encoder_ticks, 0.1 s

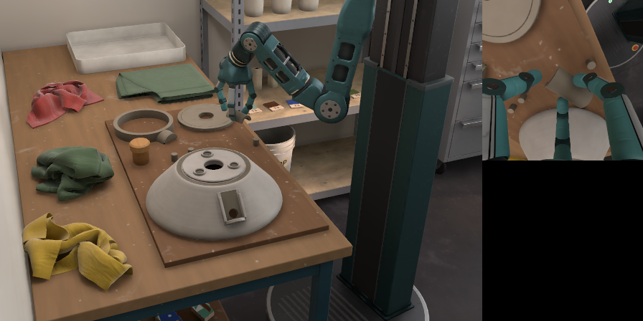R joints 44 1 134 -18 -99 -160, 283 -241 923, 0 0 -100, -30 95 0, 45, tips 0 -40 152, 22 13 156, -22 13 156. Torso joints 696. Base. Camera 1088 1117 1673, -45 -74 -50, -86 52 0
2543,2064,3577,1838,922,227,45,0,-40,152,22,13,156,-22,13,156,696,0,0,2048

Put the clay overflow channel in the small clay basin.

2535,2065,3582,1831,916,268,30,0,-41,152,11,6,152,-11,6,152,696,0,0,2048
